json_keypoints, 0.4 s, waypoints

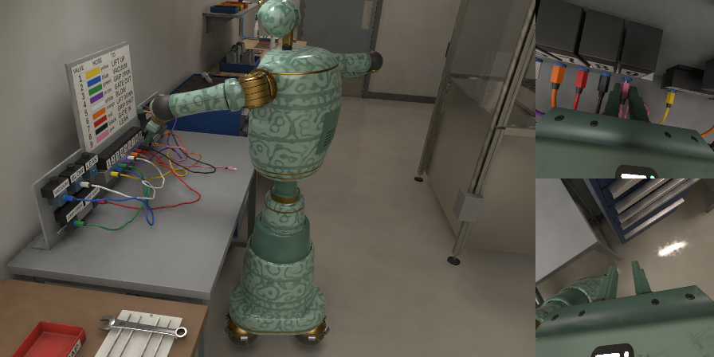R 189 -482 152, 49 -1 -87, 0 -100 1, 26. L 599 169 108, 45 17 -87, 34 -94 -1, 16. Base. Camera -583 1381 827, 38 -79 -47, -89 -46 5
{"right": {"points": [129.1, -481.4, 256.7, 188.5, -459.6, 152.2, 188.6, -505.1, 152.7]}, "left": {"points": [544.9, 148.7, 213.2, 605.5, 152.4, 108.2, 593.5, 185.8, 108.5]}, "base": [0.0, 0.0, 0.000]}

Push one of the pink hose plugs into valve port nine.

{"right": {"points": [131.1, -481.2, 256.5, 190.3, -459.4, 151.9, 190.3, -505.0, 152.4]}, "left": {"points": [554.9, 152.6, 212.7, 614.7, 164.4, 108.8, 607.9, 183.2, 109.0]}}
